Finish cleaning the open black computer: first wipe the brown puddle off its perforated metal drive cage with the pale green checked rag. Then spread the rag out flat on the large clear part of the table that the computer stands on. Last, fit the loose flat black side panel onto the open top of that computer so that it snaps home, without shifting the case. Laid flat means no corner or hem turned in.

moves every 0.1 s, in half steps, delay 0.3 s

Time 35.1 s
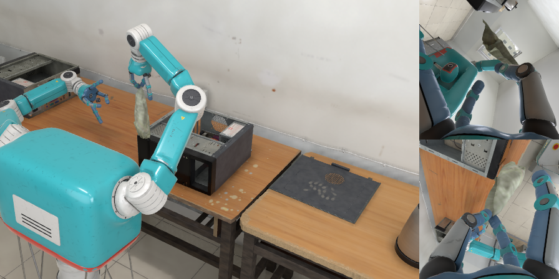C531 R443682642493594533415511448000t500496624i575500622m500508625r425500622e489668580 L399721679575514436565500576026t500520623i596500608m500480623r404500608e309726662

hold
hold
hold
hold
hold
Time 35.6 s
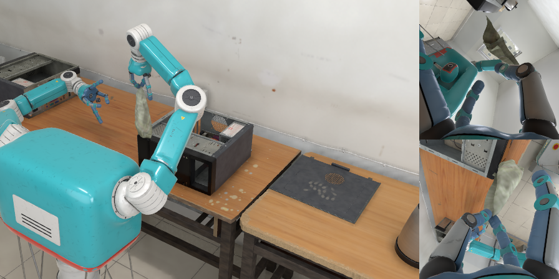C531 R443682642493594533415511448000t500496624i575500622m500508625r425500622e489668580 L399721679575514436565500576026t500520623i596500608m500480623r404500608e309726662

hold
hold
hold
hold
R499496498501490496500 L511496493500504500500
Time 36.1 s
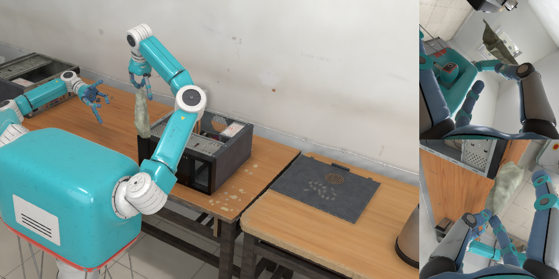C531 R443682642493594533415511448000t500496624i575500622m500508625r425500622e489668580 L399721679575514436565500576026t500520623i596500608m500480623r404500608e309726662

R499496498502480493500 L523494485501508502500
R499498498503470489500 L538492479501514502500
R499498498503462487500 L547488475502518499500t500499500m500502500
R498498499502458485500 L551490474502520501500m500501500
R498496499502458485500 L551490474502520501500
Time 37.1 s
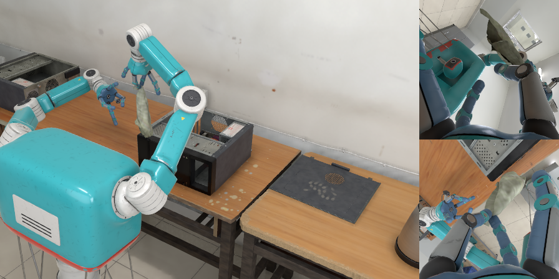C531 R443682643493594533459527413000t500496624i575500622m500508625r425500622e489669581 L418718668556517419582500557024t500519623i596500608m500482623r404500608e332727669

R499498496502476491500e503488489 L529494484502510499500
R498496499501488496500 L514494490
L503496495500502500500
hold
hold
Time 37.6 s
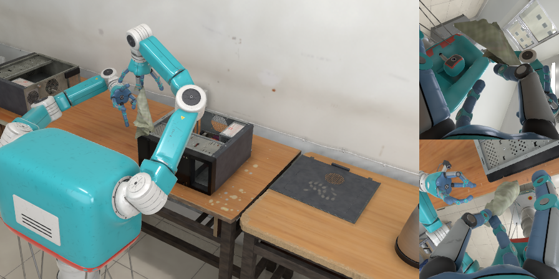C531 R443681642493594533486532406000t500496624i575500622m500508625r425500622e489667579 L428717663546518413589500546022t500518623i596500608m500482623r404500608e345725670

hold
hold
L498496501
hold
hold
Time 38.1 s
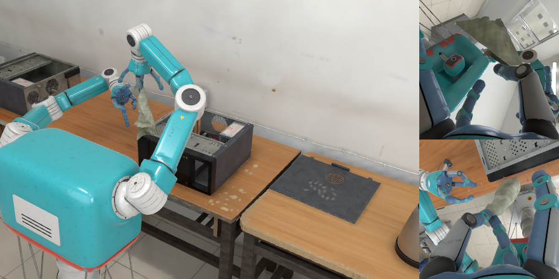C531 R443681643493594533486532406000t500496624i575500622m500508625r425500622e489667579 L428717663545517413589500546022t500518623i596500608m500482623r404500608e346725670

hold
hold
hold
hold
hold
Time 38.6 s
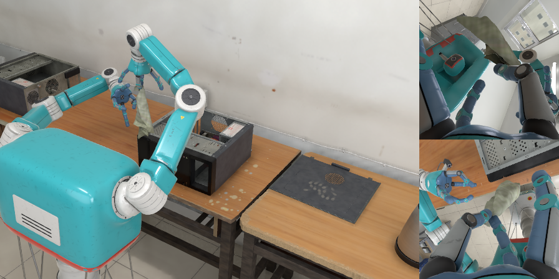C531 R443682643493594533486532406000t500496624i575500622m500508625r425500622e489667579 L428717664545517413589500546022t500518623i596500608m500482623r404500608e346725670

hold
hold
hold
hold
hold
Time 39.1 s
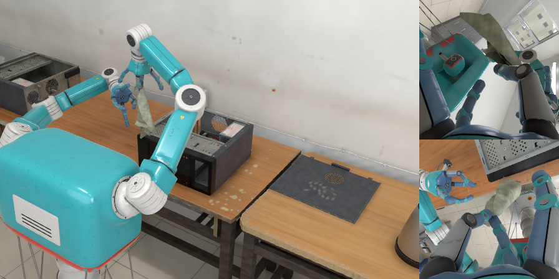C531 R443682643493594533486532406000t500496624i575500622m500508625r425500622e489667579 L428717664545517413589500546022t500518623i596500608m500482623r404500608e346725670

hold
hold
hold
hold
hold
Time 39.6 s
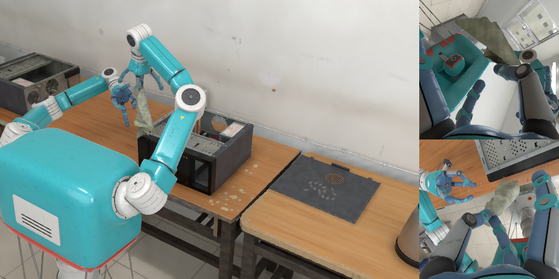C531 R443681643493594533486532406000t500496624i575500622m500508625r425500622e489667579 L428717664545517413589500546022t500518623i596500608m500482623r404500608e346725670

hold
hold
hold
hold
hold
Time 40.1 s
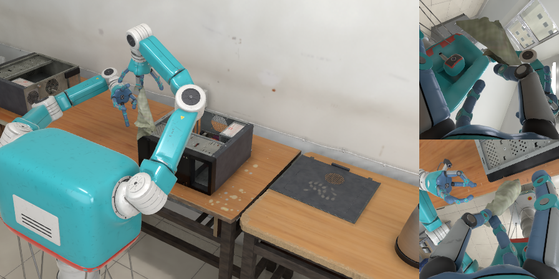C531 R443682643493594533486532406000t500496624i575500622m500508625r425500622e489667579 L428717664545517413589500546022t500518623i596500608m500482623r404500608e346725670

hold
hold
hold
hold
hold
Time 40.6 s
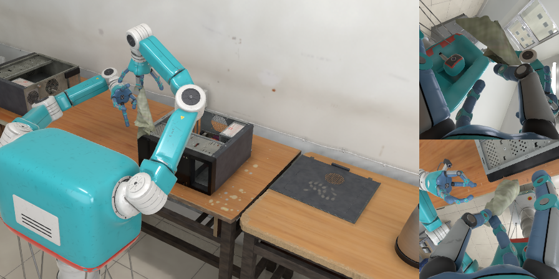C531 R443682643493594533486532406000t500496624i575500622m500508625r425500622e489667579 L428717664545517413589500546022t500518623i596500608m500482623r404500608e346725670

hold
hold
hold
hold
hold
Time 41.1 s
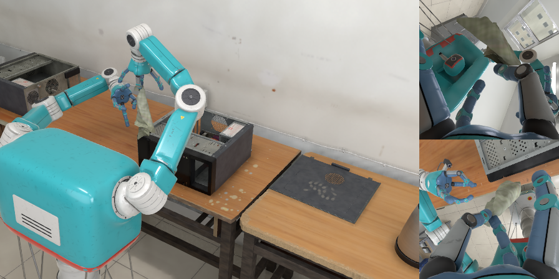C531 R443682643493594533486532406000t500496624i575500622m500508625r425500622e489667579 L428717664545517413589500546022t500518623i596500608m500482623r404500608e346725670

hold
hold
hold
hold
hold
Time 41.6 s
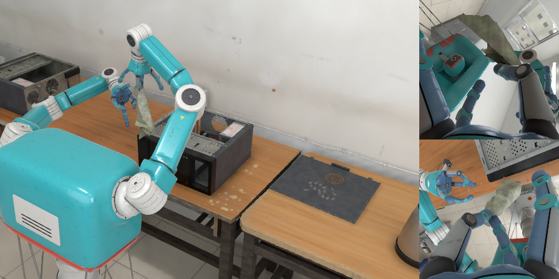C531 R443682643493594533486532406000t500496624i575500622m500508625r425500622e489667579 L428717664545517413589500546022t500518623i596500608m500482623r404500608e346725670

hold
R499496498499500502500
R499496498496500507500
R499498498491500511500
R499498498489500513500
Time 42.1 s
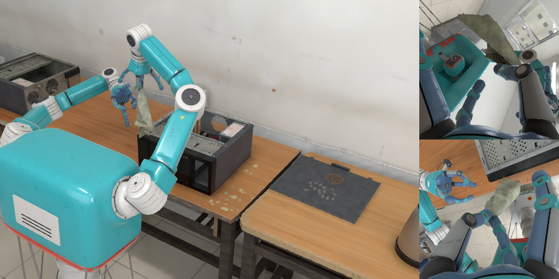C531 R443681643492594532486531406000t500496624i575500622m500508625r425500622e489667579 L428717664545517413589500546022t500518623i596500608m500482623r404500608e346725670

R500498500488500516500
R500498500488500516500
R500498500488500516500
R499496498490500515500
R499496498491500513500
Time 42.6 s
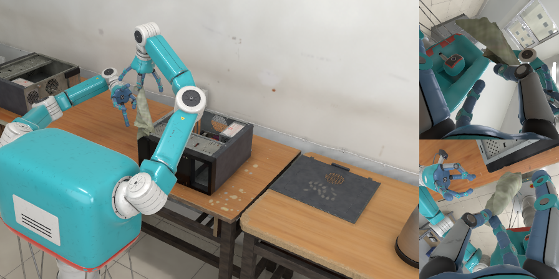C531 R443682643480595522482519403000t500496624i575500622m500508625r425500622e489670581 L428717664545517413589500546022t500518623i596500608m500482623r404500608e346725670

R499498498494500508500
R499498498497500503500
hold
hold
hold
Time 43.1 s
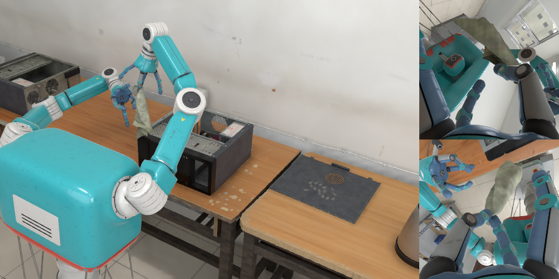C531 R443682642470594515481510402000t500496624i575500622m500508625r425500622e488671582 L428717664545517413589500546022t500518623i596500608m500482623r404500608e346725670

hold
hold
hold
hold
hold
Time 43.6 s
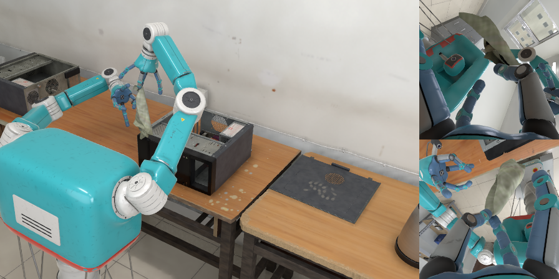C531 R443681642470594515481510402000t500496624i575500622m500508625r425500622e488671582 L428717664545517413589500546022t500518623i596500608m500482623r404500608e346725670

hold
hold
hold
hold
hold
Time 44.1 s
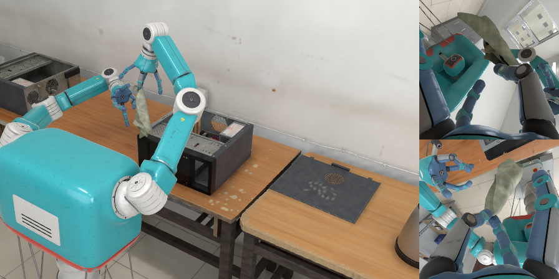C531 R443681642470594515481510402000t500496624i575500622m500508625r425500622e488671582 L428717664545517413589500546022t500518623i596500608m500482623r404500608e346725670

hold
hold
hold
hold
hold
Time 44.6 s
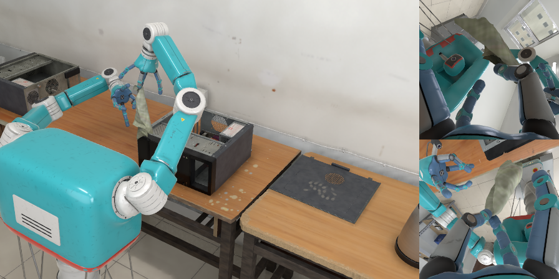C531 R443681642470594515481510402000t500496624i575500622m500508625r425500622e488671582 L428717664545517413589500546022t500518623i596500608m500482623r404500608e346725670

hold
hold
L496500493490492503500
L494504485479482506500
L490508478467474509500
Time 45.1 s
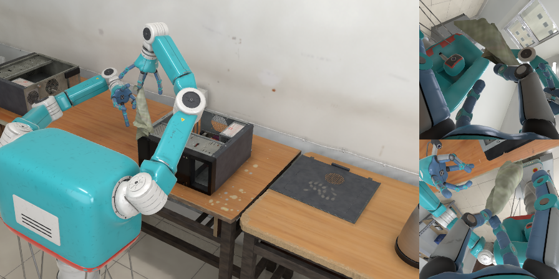C531 R443681642470594515481510402000t500496624i575500622m500508625r425500622e488671582 L428717664545517413589500546022t500518623i596500608m500482623r404500608e346725670

L488510472460468511500
L490512470454464513500
L490512470453462511500
L490512470456462512500
L490510470454464513500m500501500
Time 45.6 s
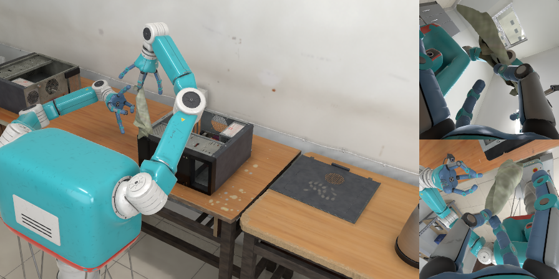C531 R443681642470594515481510402000t500496624i575500622m500508625r425500622e488671582 L426719658566496425573526563022t500518623i596500608m500482623r404500608e327735666

L489510468453464511500t500499500
L489510468456462512500
L490510470456462512500
L491510469456464512500
L493508475463472510500
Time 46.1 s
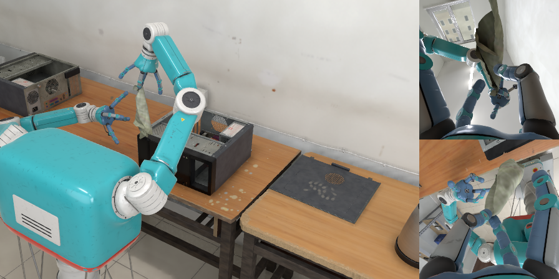C531 R443681642470594515481510402000t500496624i575500622m500508625r425500622e488671582 L424722651589479459544562565021t500517623i596500608m500483623r404500608e307742656

L495504483475480507500
L497502490488488503500
L499498496496496501500
hold
hold
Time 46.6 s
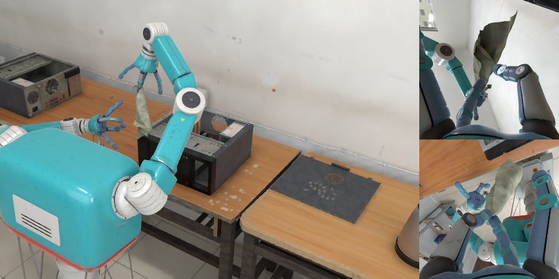C531 R443681642470594515481510402000t500496624i575500622m500508625r425500622e488671582 L422725646597479487524582551020t500517623i596500608m500483623r404500608e299746649

hold
hold
hold
hold
hold
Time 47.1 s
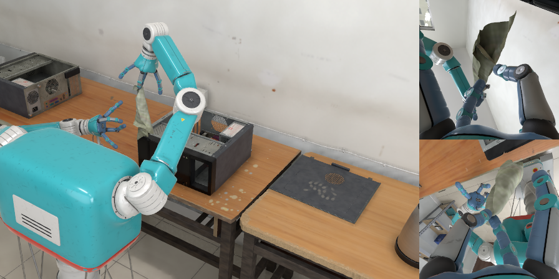C531 R443681642470594515481510402000t500496624i575500622m500508625r425500622e488671582 L422724646597479487524582551020t500517623i596500608m500483623r404500608e299746649

hold
hold
hold
hold
hold
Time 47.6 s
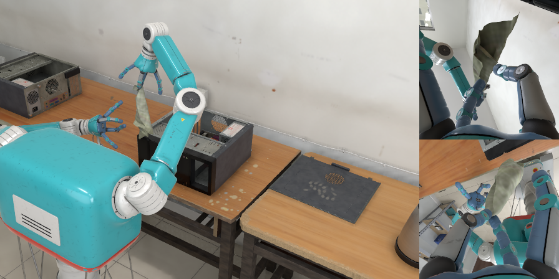C531 R443681642470594515481510402000t500496624i575500622m500508625r425500622e488671582 L422724646597479487524582551020t500517623i596500608m500483623r404500608e299746649

hold
hold
hold
hold
hold
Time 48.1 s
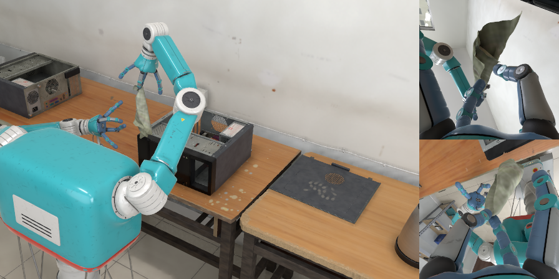C531 R443681642470594515481510402000t500496624i575500622m500508625r425500622e488671582 L422724646597479487524582551020t500517623i596500608m500483623r404500608e299746649

hold
hold
hold
hold
hold
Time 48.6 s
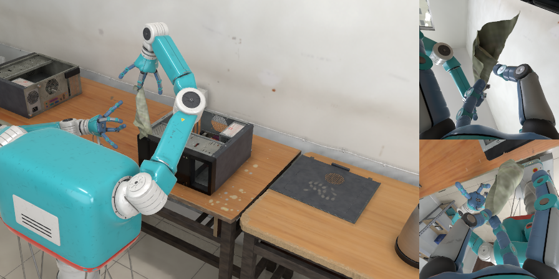C531 R443681642470594515481510402000t500496624i575500622m500508625r425500622e488671582 L422724646597479487524582551020t500517623i596500608m500483623r404500608e299746649

hold
hold
hold
hold
hold
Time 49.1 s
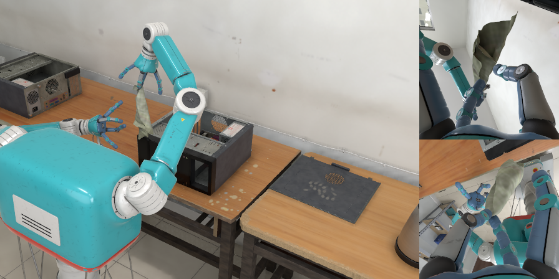C531 R443681642470594515481510402000t500496624i575500622m500508625r425500622e488671582 L422724646597479487524582551020t500517623i596500608m500483623r404500608e299746649

hold
hold
hold
hold
hold
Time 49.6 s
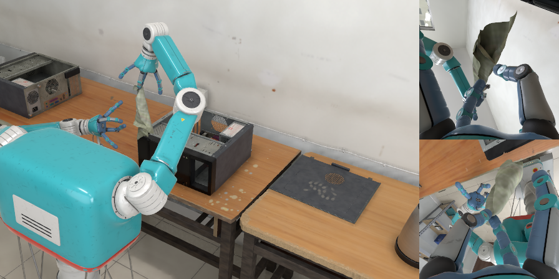C531 R443681642470594515481510402000t500496624i575500622m500508625r425500622e488671582 L422724646597479487524582551020t500517623i596500608m500483623r404500608e299746649

hold
hold
hold
hold
hold
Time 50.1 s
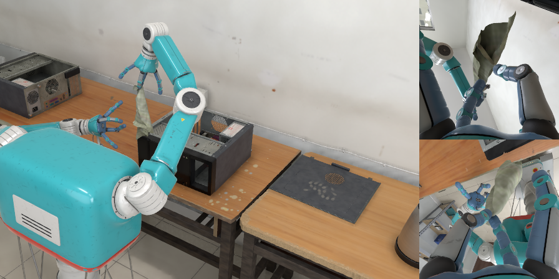C531 R443681642470594515481510402000t500496624i575500622m500508625r425500622e488671582 L422724646597479487524582551020t500517623i596500608m500483623r404500608e299746649

hold
L508496500
L521492502t500501500m500499500
L535488505
L543486505
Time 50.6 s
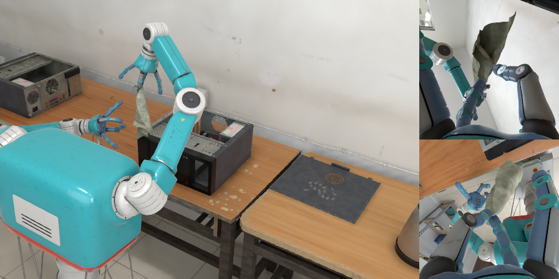C531 R443681642471594515481510402000t500496624i575500622m500508625r425500622e488671582 L423724646597479487524582551020t500517623i596500608m500483623r404500608e300746650

L540486501
L534488497
L526490495
L520492497
L510496497
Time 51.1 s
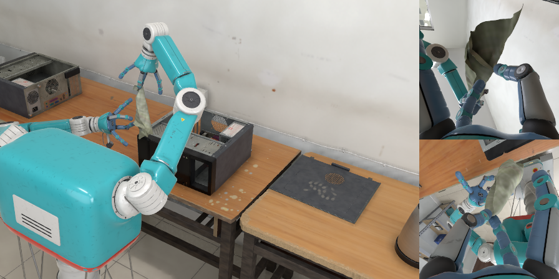C531 R443681642471594515481510402000t500496624i575500622m500508625r425500622e488671582 L434722647597479487525582551022t500518623i596500608m500482623r404500608e311745657

hold
hold
Lt500496500m500504500
Lt500495500m500505500
Lt500495500m500505500
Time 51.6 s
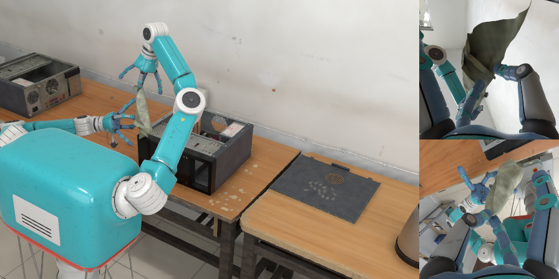C531 R443681642470594515481510402000t500496624i575500622m500508625r425500622e488671582 L436721646597479487524582551022t500518623i596500608m500482623r404500608e313745658

Lt500495500m500506500
Lt500495500m500506500
Lt500495500m500506500
Lt500495500m500506500
Lt500495500m500506499
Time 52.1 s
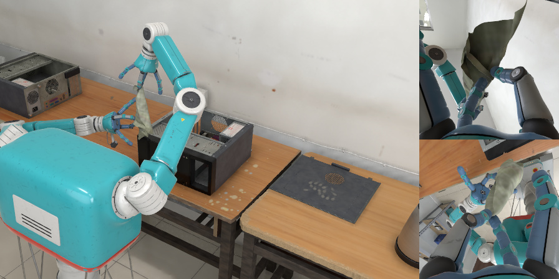C531 R443681642470594515481510402000t500496624i575500622m500508625r425500622e488671582 L436721646597479487524582551008t500510623i596500608m500489624r404500608e313745658

Lt500495500m500507502
Lt500494500m500508501
Lt500493499m500509499
Lt500495497m500511496
Lt500491494i497500503m500518492r503500503
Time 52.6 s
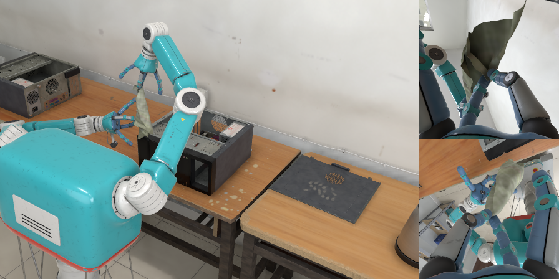C531 R443681642470594515481510402000t500496624i575500622m500508625r425500622e488671582 L436721646597479487524582551000t500505625i596500608m500494628r404500608e313745658

Lt500487492i495500504m500523488r505500504
Lt500486492i495500504r505500504
Li495500504r505500504
Li495500504r505500504
Li495500504r505500504
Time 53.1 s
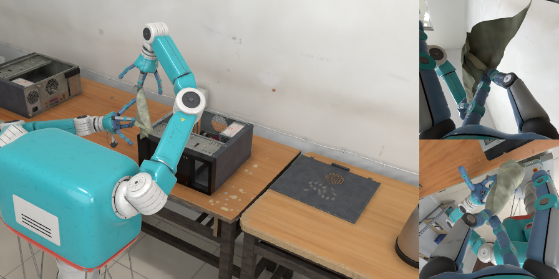C531 R443681642470594515481510402000t500496624i575500622m500508625r425500622e488671582 L436721646597479487524582551000t500506625i592500612m500496627r408500612e313745658

Li494500504r506500504
Li494500504r506500504
Li494500503r506500503
Li494500503r506500503
Li495500503
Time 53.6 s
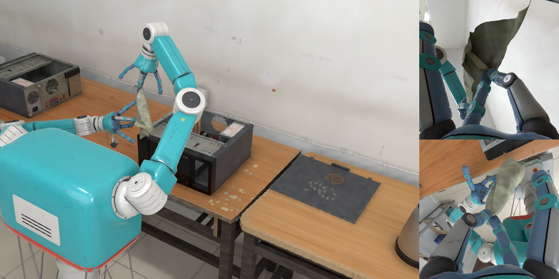C531 R443681642470594515481510402000t500496624i575500622m500508625r425500622e488671582 L436721646597479487524582551000t500506625i585500617m500496627r415500617e313745658

Li495500503r505500503
hold
Li498500501
Lr501500500
hold
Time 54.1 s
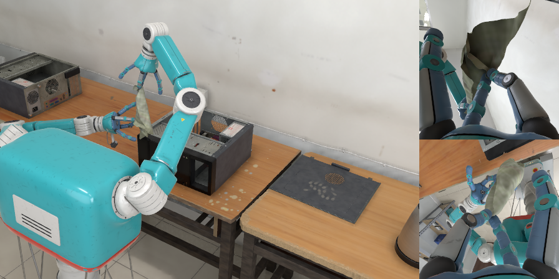C531 R443681642470594515481510402000t500496624i575500622m500508625r425500622e488671582 L436721646597479487524582551000t500506625i577500622m500496627r423500621e313745658

hold
Lr501500500
hold
hold
hold
